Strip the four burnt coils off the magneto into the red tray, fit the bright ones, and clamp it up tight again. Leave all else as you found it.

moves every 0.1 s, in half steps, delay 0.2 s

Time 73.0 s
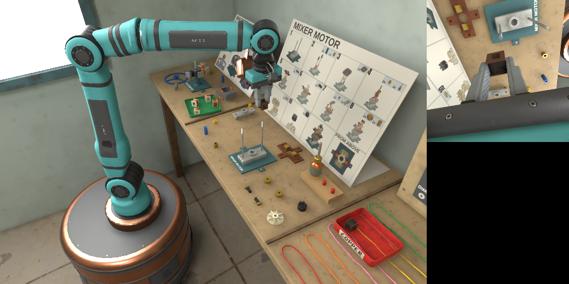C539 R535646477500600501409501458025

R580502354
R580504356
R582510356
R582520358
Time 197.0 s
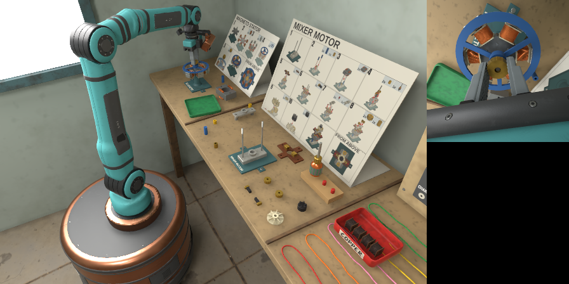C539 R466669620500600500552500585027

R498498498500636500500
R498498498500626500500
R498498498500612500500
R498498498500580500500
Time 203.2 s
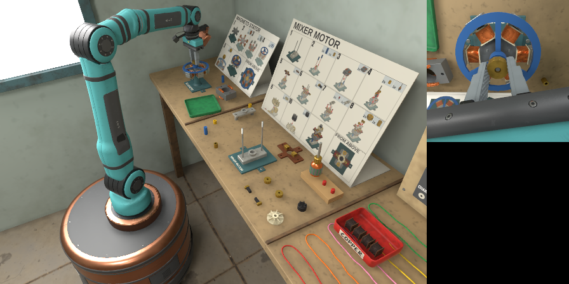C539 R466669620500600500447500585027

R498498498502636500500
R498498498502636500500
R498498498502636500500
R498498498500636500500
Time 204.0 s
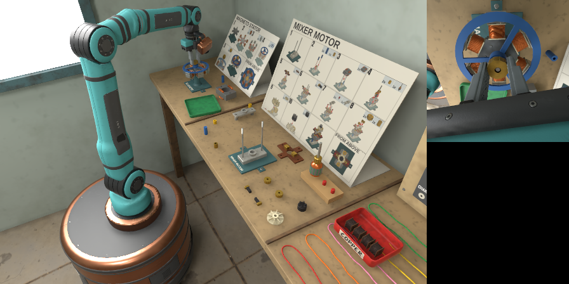C539 R466669620500600500587500550027

R498498498500582500500
R498498498500548500511
R498498498500522500500
R498498498500506498500
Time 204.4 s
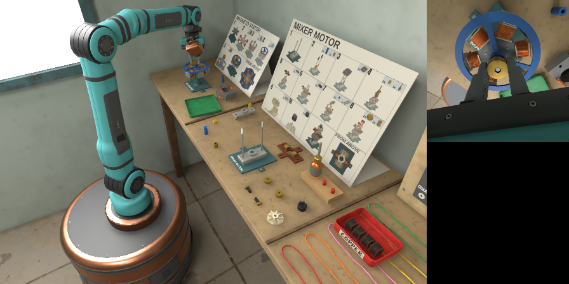C539 R466669620500600500599500484027

R498498500500476498500
R498498500500440500500
R498496498500404500500
R498496498500382500500
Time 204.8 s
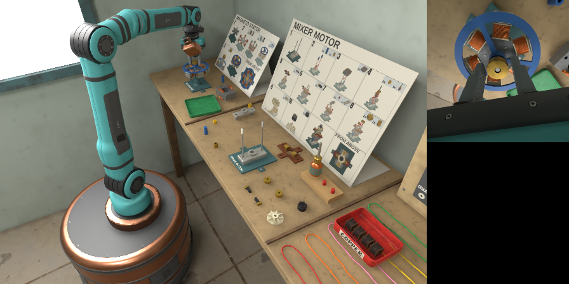C539 R466669620500600500597500477038

R498496498500370500500
R498498498500366500500
R498498498500364500500
R498498498502364500500
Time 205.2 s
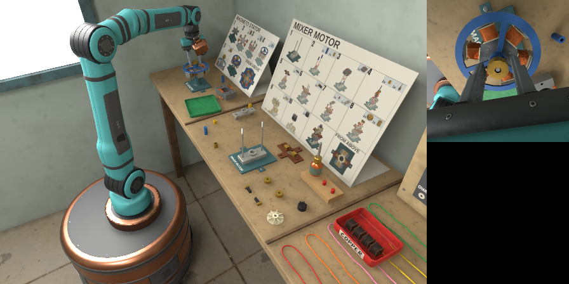C539 R466669620500600500592500539038

R498496498502364500500
R498498498502364500500
R498498498500364500500
R498498498500364500500
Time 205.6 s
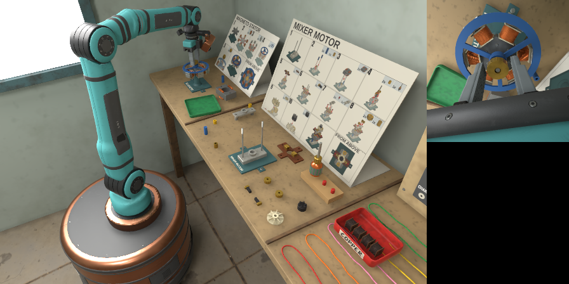C539 R466669620500600500536500593038

R498496498500366500500
R498496498502366500500
R498496498502366500500
R498498498502364500500
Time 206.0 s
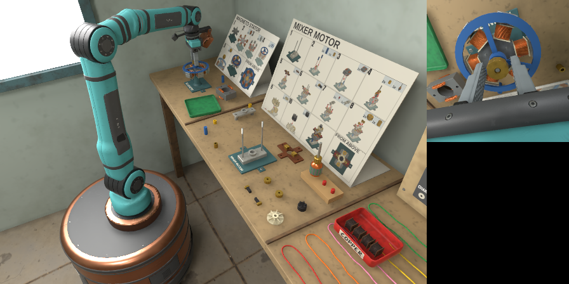C539 R466669620500600500457500590038

R498498498500364500500
R498498498500364500500
R498496498500364500500
R500496498500364500500
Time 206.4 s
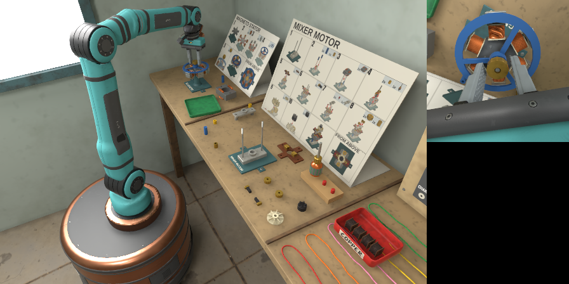C539 R466669620500600500405500532038

R500496498500364500500
R498498498500364500500
R498498498500364500500
R498498498500366500500
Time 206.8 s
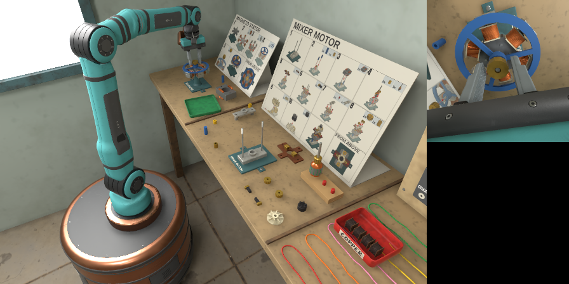C539 R466669620500600500411500454038

R498498498500366500500
R498498498500366500500
R498498498500372500500
R498496498500384500500
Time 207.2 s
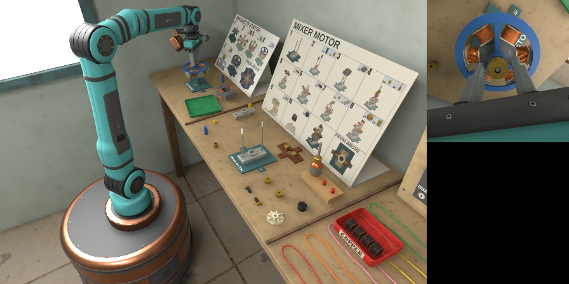C539 R466669620500600500471500404038

R498496498500412500500
R498496500500444500462
R498498498500474500500
hold
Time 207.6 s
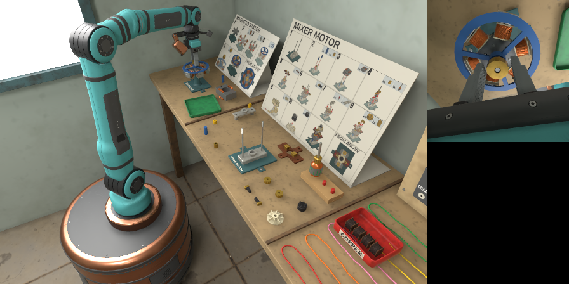C539 R466669619500600500540500408038

R498498498
hold
hold
R498498498500532500500
R498498498500566500500
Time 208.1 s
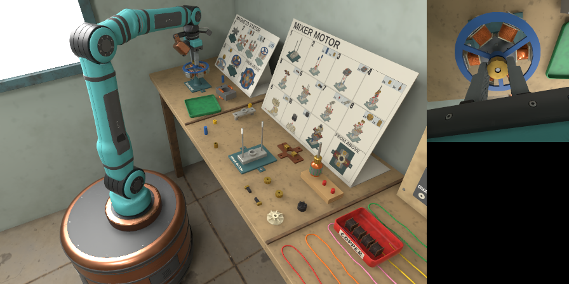C539 R466669620500600500550500414027

R498498498500604500500
R498498498500622500500
R498498498500632500500
R498498498500634500500
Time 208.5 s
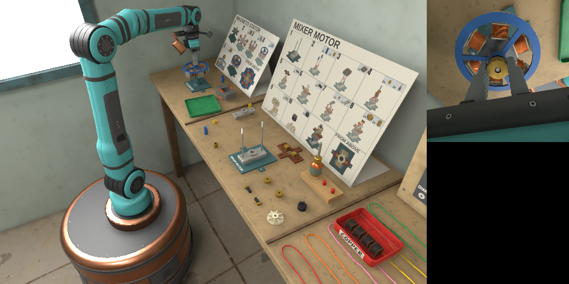C539 R466669620500600500513500401027

R498498498500636500500
R498498498500636500500
R498498498500636500500
R498498498500636500500
